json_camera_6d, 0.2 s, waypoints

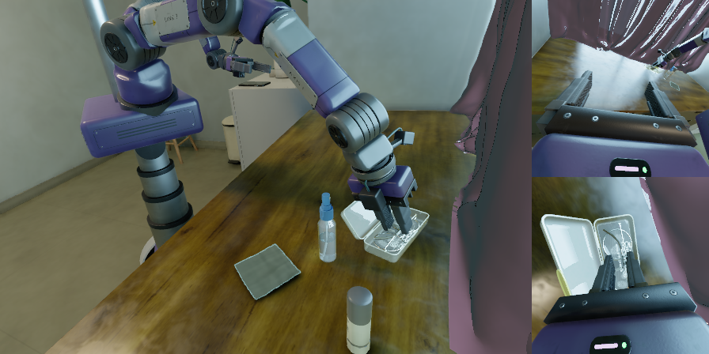R 241 85 573, 47 75 47, 66 6 -75, 24. L -27 -390 1119, 75 37 -55, -65 25 -72, 94. Camera 1164, -11 -88 -45
{"right": {"position": [0.241, 0.085, 0.573], "rotation": [0.586, -0.663, 0.466, 0.660, 0.057, -0.749], "gripper": 0.024}, "left": {"position": [-0.027, -0.390, 1.119], "rotation": [0.128, -0.896, -0.425, -0.652, 0.246, -0.717], "gripper": 0.094}}

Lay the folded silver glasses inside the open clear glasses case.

{"right": {"position": [0.242, 0.086, 0.574], "rotation": [0.577, -0.663, 0.476, 0.671, 0.053, -0.739], "gripper": 0.030}, "left": {"position": [-0.027, -0.390, 1.119], "rotation": [0.128, -0.896, -0.425, -0.652, 0.246, -0.717], "gripper": 0.094}}
